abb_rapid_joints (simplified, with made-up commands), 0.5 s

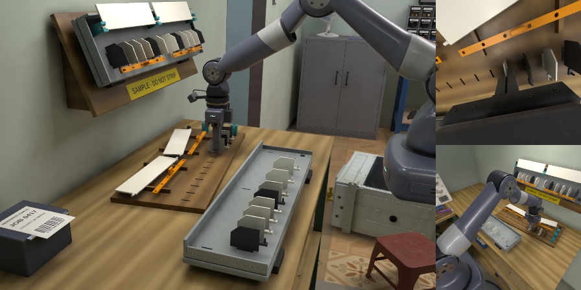R joints 2 65 57 0 58 -8, 645 -15 38, -1 0 -100, 11 -99 0, 1. Torso joints 530. Base. Camera 265 1096 467, 30 -89 -34, -94 -33 2
MoveAbsJ [1.6,65.1,57.0,0.1,58.4,-7.8], v10, fine, tool0;
g_MoveTo 1.4;
Set_torso [530.2];
Set_base [0.0,0.0,0.0];

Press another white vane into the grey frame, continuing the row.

MoveAbsJ [0.1,53.1,65.1,0.1,62.2,-6.0], v200, fine, tool0;
g_MoveTo 0.4;
